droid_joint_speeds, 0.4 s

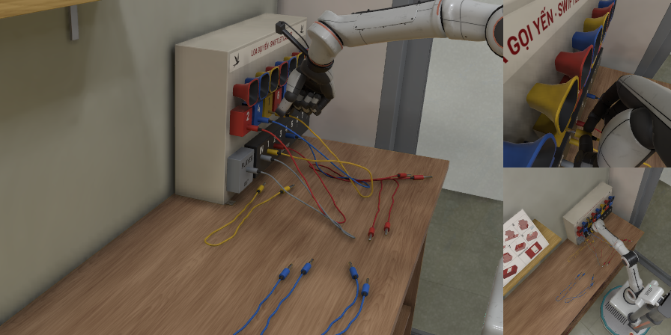R joints 14 24 81 -42 56 83, 765 -227 189, 44 18 -88, 5 -98 -18, 0, tips 24 51 155, 26 78 157, 9 64 90, -14 61 80, -31 59 73. Torso joints 425. Base. Camera 173 1243 684, 39 -84 -37, -90 -43 4

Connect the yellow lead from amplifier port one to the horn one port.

[0.01, 0.01, 0.02, 0.07, -0.15, 0.01, 1.00, 0.001, 0.006, -0.005, 0.002, -0.008, -0.005, 0.000, 0.000, -0.003, -0.002, 0.000, -0.003, 0.000, 0.000, 0.000, 0.000, 0.000, 0.000, 0.000]
